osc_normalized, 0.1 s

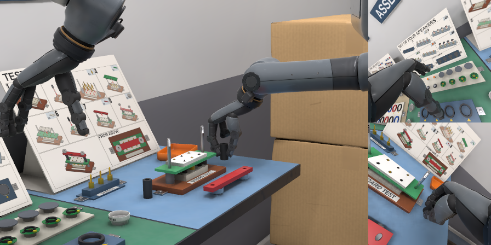R 398 -572 44, 0 0 -100, 94 -34 0, 11, tips 17 33 123, 25 61 124, 6 61 124, -14 43 57. L 606 -30 217, 0 0 -100, -100 1 0, 96, tips 17 13 122, 29 -106 123, 6 -107 125, -18 -107 121. Camera 181 862 419, 21 -96 -20, -98 -21 -3

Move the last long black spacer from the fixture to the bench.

[0.000, -0.001, -0.026, 0.000, 0.000, 0.000, 1.00, 0.000, 0.000, 0.000, 0.000, 0.000, 0.000, 0.000, 0.000, 0.000, 0.000, 0.000, 0.000, 0.000, 0.000, 0.000, 0.000, 0.000, 0.000, -1.00, 0.000, 0.000, 0.000, 0.000, 0.000, 0.000, 0.000, 0.000, 0.000, 0.000, 0.000, 0.000]
